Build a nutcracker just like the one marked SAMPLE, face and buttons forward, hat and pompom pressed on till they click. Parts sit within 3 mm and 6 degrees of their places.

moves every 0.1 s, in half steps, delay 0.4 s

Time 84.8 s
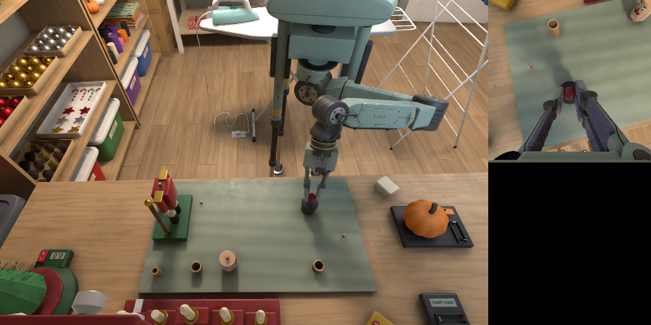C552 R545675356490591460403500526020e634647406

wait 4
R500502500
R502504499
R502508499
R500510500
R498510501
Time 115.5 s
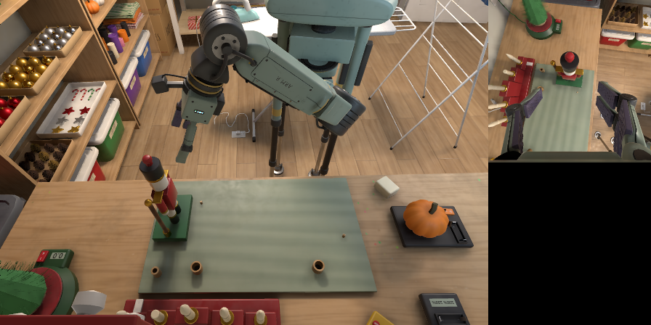C552 R464610354455589495489500599092e556616378

hold
hold
hold
hold
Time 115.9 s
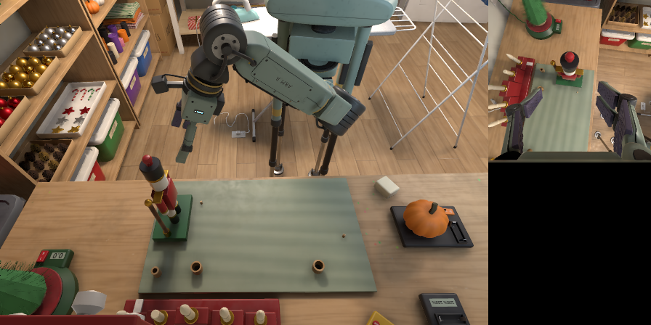C552 R464610354455589495489500599092e556616378

done
